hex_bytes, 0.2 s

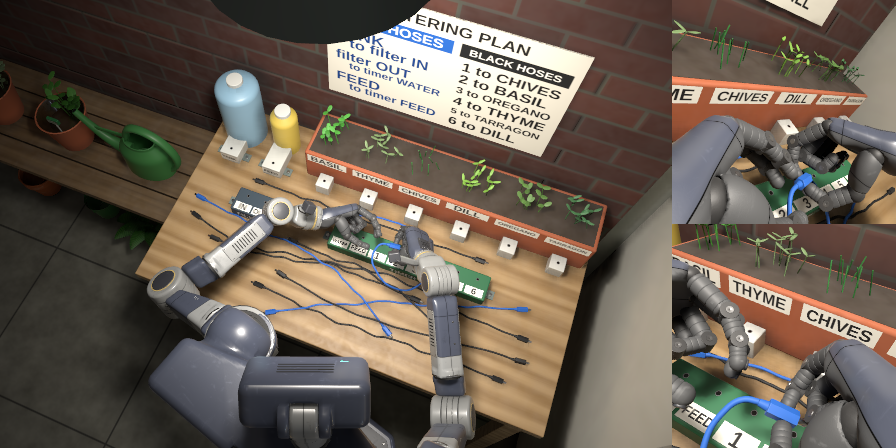R 123 1423 596, -45 88 17, 23 -7 97, 2, tips 18 34 106, 19 56 108, 6 45 63, -10 42 56, -22 42 51. L 62 1379 602, 69 41 -59, -64 -3 -77, 27, tips 15 -27 124, 23 -68 125, 7 -68 125, -10 -40 66, -21 -39 59. Base. Camera 2372, -1 91 42, 100 2 0

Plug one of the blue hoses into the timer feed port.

8137EB80A76A8A48C1FFF80080080080080080080080080080080080080080080084F7CD8047B57E1816B2B7FE7F280380D812800800800800800800800800800800800800800
